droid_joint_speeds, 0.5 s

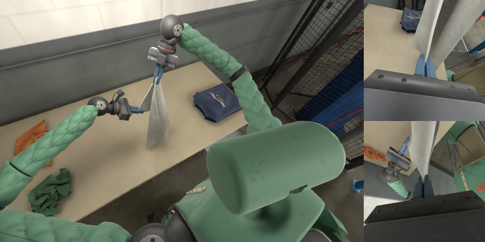R joints 78 36 -48 117 115 -98 130, 596 -49 1335, -23 48 -85, -72 -67 -18, 3. L joints 78 51 -84 117 126 -46 -54, 648 24 1119, -17 -85 -51, -98 20 0, 3. Torso joints 750. Base. Camera 113 201 1828, 43 -38 -82, -56 -83 9

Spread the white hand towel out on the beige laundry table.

[0.11, 0.02, -0.10, -0.07, 0.02, -0.11, -0.66, 0.99, 0.12, 0.03, -0.03, 0.00, -0.07, -0.09, 0.13, 1.00, 0.003, 0.000, 0.000, 0.000]
